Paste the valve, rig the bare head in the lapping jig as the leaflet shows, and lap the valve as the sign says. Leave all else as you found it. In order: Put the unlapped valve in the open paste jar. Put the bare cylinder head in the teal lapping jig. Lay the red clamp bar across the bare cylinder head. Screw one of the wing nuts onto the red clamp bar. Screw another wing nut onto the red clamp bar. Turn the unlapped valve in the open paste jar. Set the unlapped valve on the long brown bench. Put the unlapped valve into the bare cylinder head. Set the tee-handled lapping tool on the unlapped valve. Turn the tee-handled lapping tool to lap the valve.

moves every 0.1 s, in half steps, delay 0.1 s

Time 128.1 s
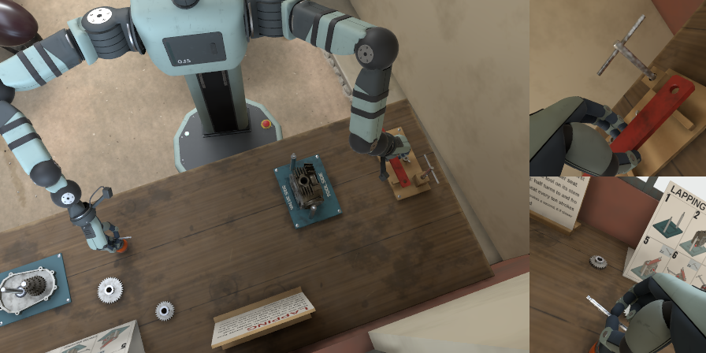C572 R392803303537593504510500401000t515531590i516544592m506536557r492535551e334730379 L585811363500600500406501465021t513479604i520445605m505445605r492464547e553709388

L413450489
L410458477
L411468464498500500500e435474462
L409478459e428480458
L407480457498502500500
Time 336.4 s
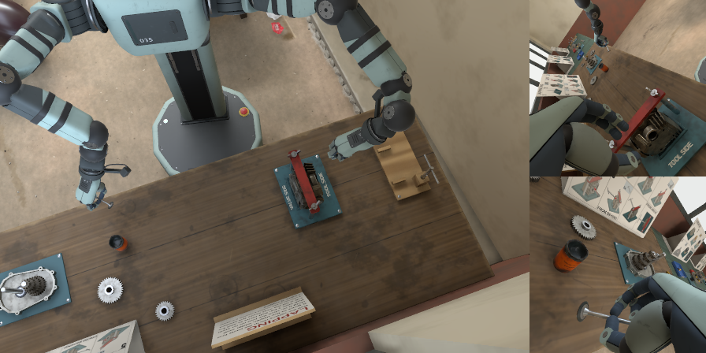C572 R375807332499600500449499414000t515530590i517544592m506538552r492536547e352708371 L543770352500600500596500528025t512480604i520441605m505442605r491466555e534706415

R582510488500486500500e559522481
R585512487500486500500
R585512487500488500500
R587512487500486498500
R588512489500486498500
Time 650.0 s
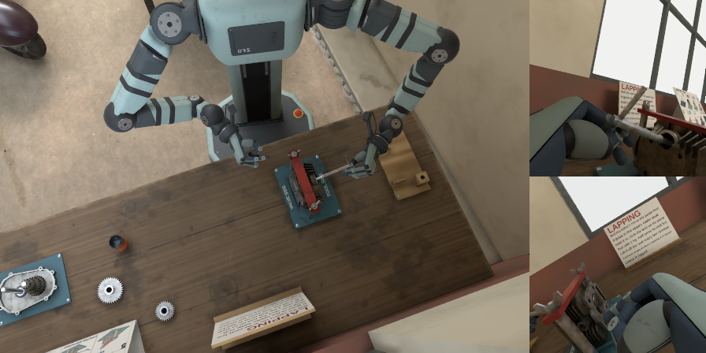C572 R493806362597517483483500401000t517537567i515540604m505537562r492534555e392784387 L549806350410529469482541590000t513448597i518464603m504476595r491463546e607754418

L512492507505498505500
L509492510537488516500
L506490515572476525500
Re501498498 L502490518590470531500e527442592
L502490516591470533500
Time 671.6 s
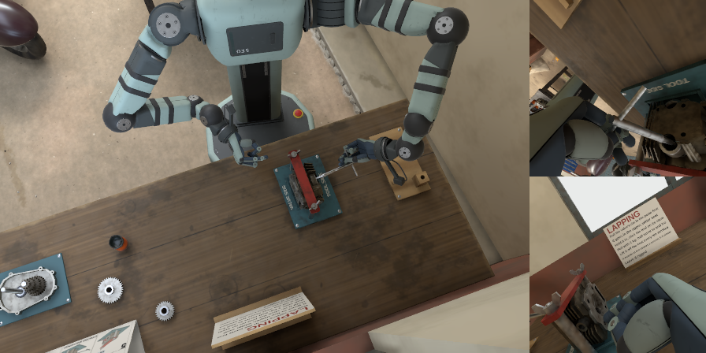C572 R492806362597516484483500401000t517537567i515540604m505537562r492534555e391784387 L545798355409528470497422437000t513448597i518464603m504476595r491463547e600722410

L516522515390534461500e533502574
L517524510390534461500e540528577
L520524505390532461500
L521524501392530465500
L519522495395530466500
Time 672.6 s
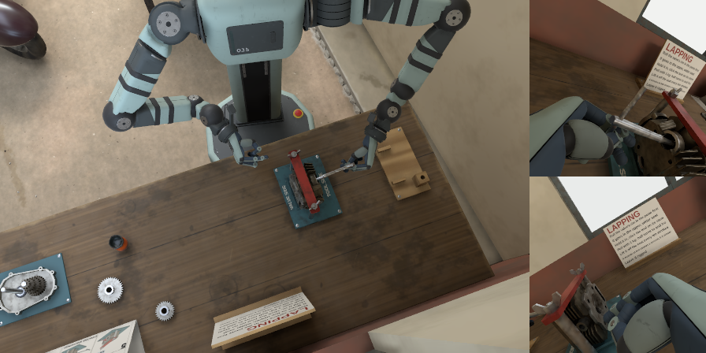C572 R492806362597517483483500401000t517537567i515540604m505537562r492534555e391784387 L549806353409530470465484592000t513448597i518464603m504476595r491463546e612742433

L515492492409524473500
L511490501476504496500
L507490513548482519500
L502488518584470531500
Re498498499 L502490518589470534500e517462586
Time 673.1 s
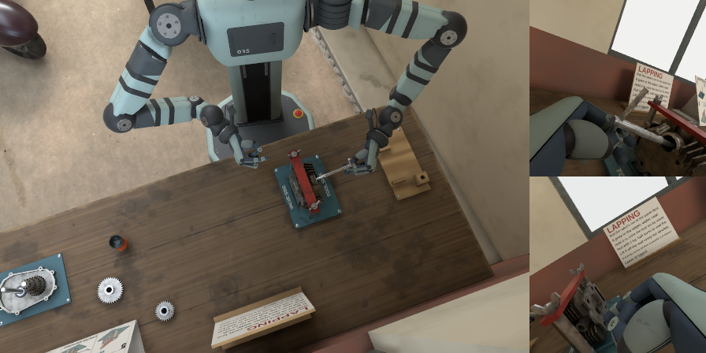C572 R492806362597517484483500401000t517537567i515540604m505537562r492534555e391784387 L549805352410530469467496594000t512448597i518464603m504476595r491463546e612744430

L503492514591470533500
L502492510595468534500
L504488507601468533500
L505486505605466534500
L507486502607464533500
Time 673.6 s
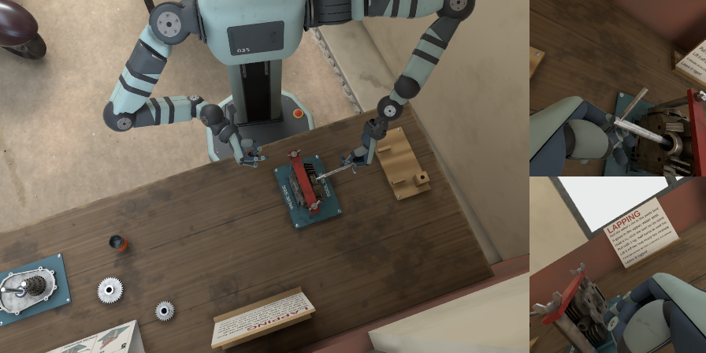C572 R492806362597517483483500401000t517537567i515540604m505537562r492534555e391784387 L547803355409529471460420545000t513448597i518464603m504476595r491463546e611729432

L506486501610462535500
L508488500611462534500
L509488496612462536500
L511490495614462536500
L513494493614462536500
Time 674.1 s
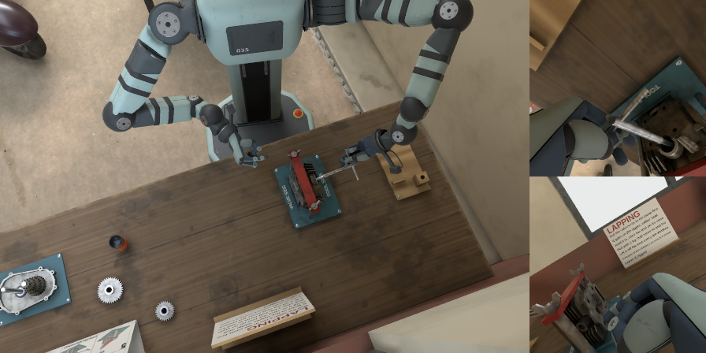C572 R492806363597517483483500401000t517537567i515540604m505537562r492534555e391784387 L546799354409529471486411457000t512448597i518464603m504476594r491463547e602719416

L515496492614462536500
L513496493614462536500
L513496495607464533500
L512498499569476522500
L511500503530488511500
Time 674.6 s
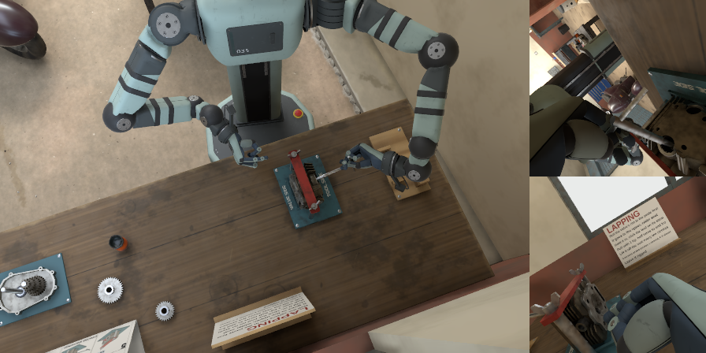C572 R492806362597517483483500401000t517537567i515540604m505537562r492534555e391784387 L546797351409529471526485405000t512448597i518464603m504476594r491463547e598735402

L510500508507496502500
hold
hold
L508500515457512484500
L506500523414526470500
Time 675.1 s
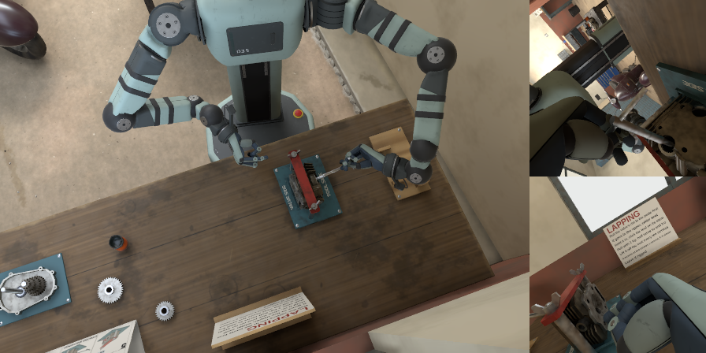C572 R492806362597517483483500401000t517537567i515540604m505537562r492534555e391784387 L546797351409528470528489405000t512448597i518464603m504476594r491463547e598739401

L505504528392532463500
L509510527390534461500
L512516524390534461500e521450567
L515520519390534461500e528478573
L518522514389534459500e535506576
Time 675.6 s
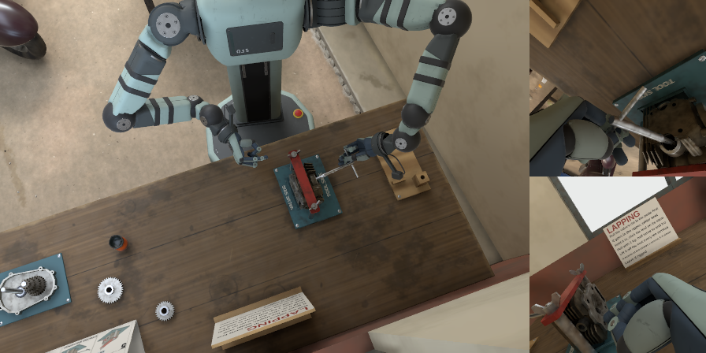C572 R492806362597516484483500401000t517537567i515540604m505537562r492534555e391784387 L545799356409528470488411455000t512448597i518464603m504476595r491463547e601720413

L519524510389534459500
L520524505390532463500
L521524501392530465500
L520522497394530464500
L521518493397528466500
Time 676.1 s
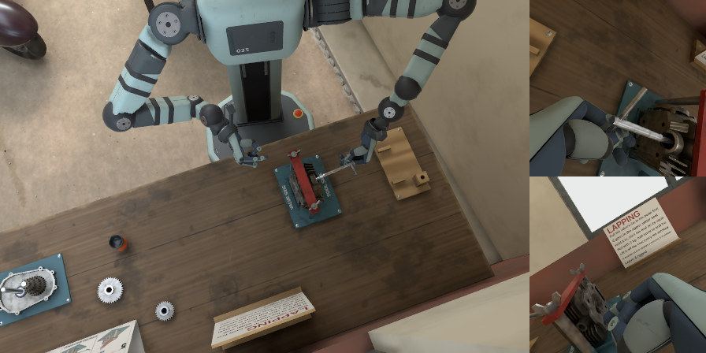C572 R492806363597517484483500401000t517537567i515540604m505537562r492534555e391784387 L547803356409528471460425553000t512448597i518464603m504476595r491463546e611730432

L522514488401526467500
L521512486406524468500
L521506486406526470500
L519498487400528469500
L515492492415524474500
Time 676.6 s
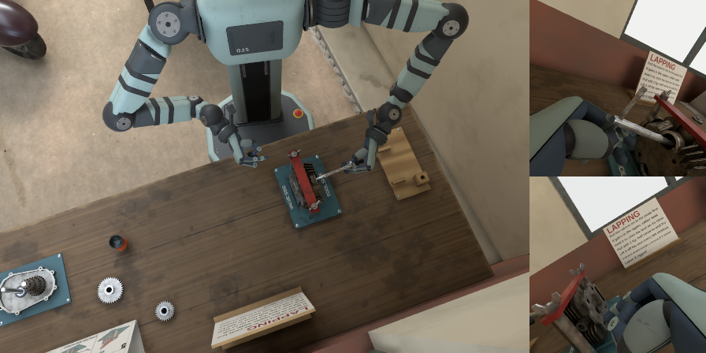C572 R492806362597517483483500401000t517537567i515540604m505537562r492534555e391784387 L549806352409530471470504595000t513448597i518464603m504476595r491463546e612744429

L509490504483502498500
L505488513553480522500
Re500500500 L504488517584470533500e524452589
Re498500500 L502490518588470532500e517464586
L503492514593470533500
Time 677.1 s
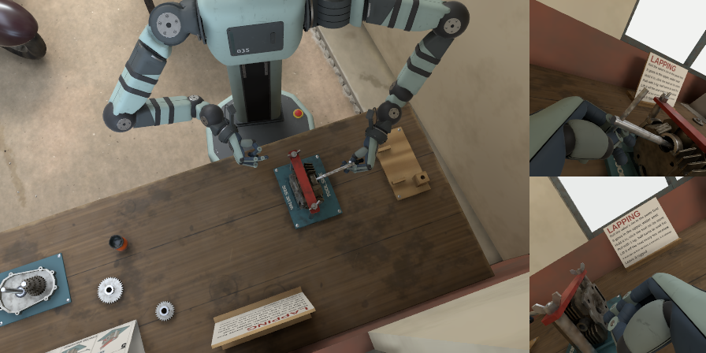C572 R492806363597517483483500401000t517537567i515540604m505537562r492534555e391784387 L549804353409529470465486592000t512448597i518464603m504476594r491463546e612744431

L504490509597468534500
L504490507601466535500
L505488505603466534500
L507486502607464533500
L508486500609464533500
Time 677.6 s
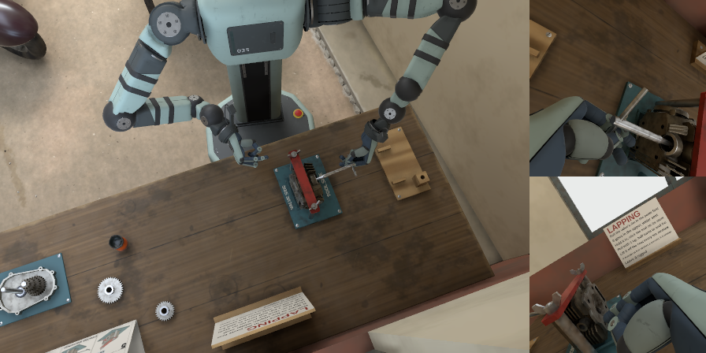C572 R492806362597517483483500401000t517537567i515540604m505537562r492534555e391784388 L547802355409529471464410525000t512448597i518464603m504476594r491463546e608725427

L510488498611462534500
L511488495614462536500
L511490495614462536500
L513494493614462536500
L515496492614462536500
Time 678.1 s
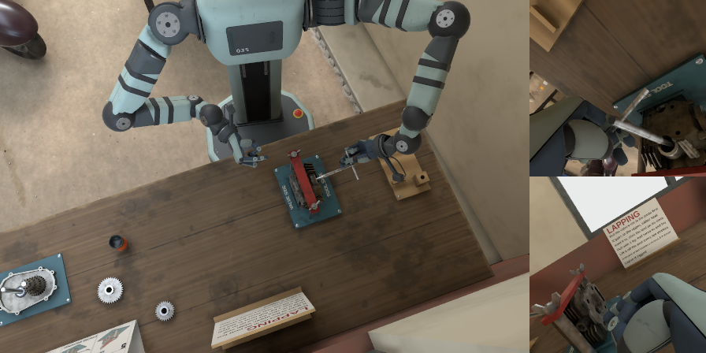C572 R492806362597517483483500401000t517537567i515540604m505537562r492534555e391784388 L546798354409529471495422438000t512448597i518464603m504476594r491463547e600720412

L515496492614462536500
L512496497594468530500
L509496510518492506500
L506500523439516480500
L505504530397530466500
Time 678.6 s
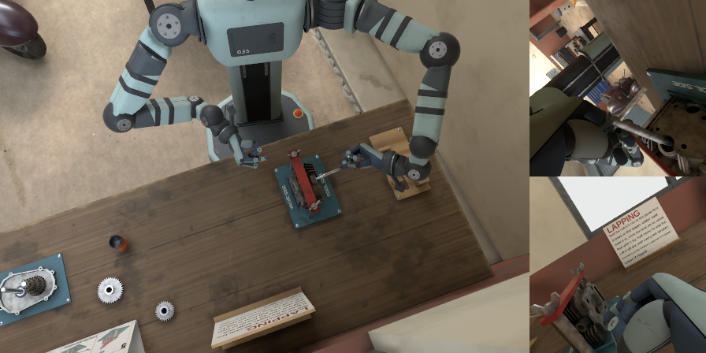C572 R492806362597517483483500401000t517537567i515540604m505537562r492534555e391785388 L546797352409528470517460410000t512448597i518464603m504476595r491463546e599730404

L509510527390534461500
L512516522390534461500e520454565
L515520519390534461500e531482575
L518524514388534462500
L519524510390532461500
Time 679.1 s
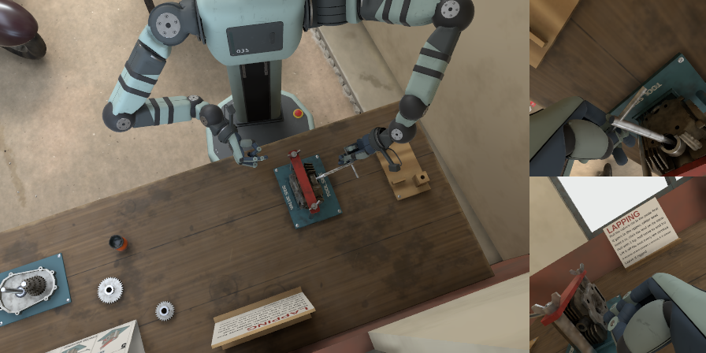C572 R492806362597516483483500401000t517537567i515540604m505537562r492534555e391784388 L546800356409528470478405477000t512448597i518464603m504476595r491463547e603720417

L520524505392532463500
L520524499392530463500
L519520495394530464500
L521518493397528466500
L522514488402526469500
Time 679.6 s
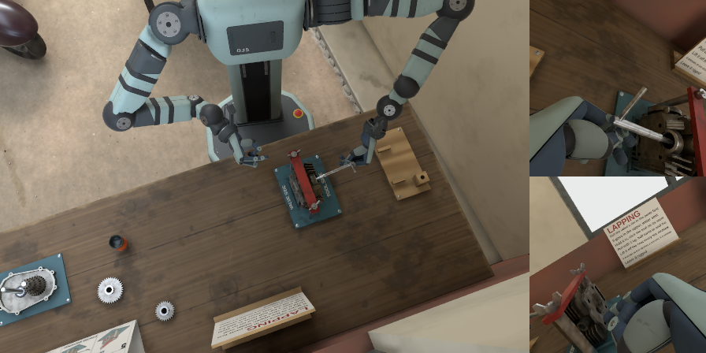C572 R492806363597517483483500401000t517537567i515540604m505537562r492534555e391784388 L547804355409529471459440569000t513448597i518464603m504476595r491463546e612735435

L521510486406524470500
L521506486406526468500
L517498487397528468500
L515492492406526472500
L512492499443516485500
